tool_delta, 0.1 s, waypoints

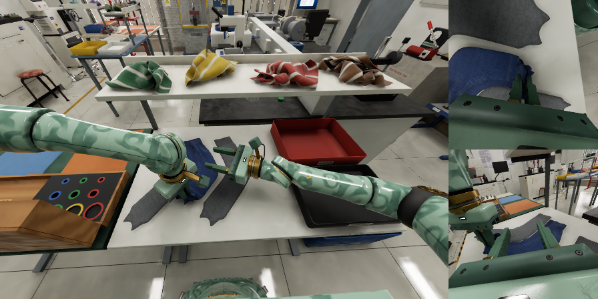R -36 376 304, -93 13 35, 35 -8 93, 55. L -125 450 217, 2 100 3, -56 4 -82, 7. Base. Head -3 48. Camera 504, 0 74 67, 100 0 0

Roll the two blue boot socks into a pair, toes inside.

R524483493502516488500 L500500501498500500498 B500500500 E499500
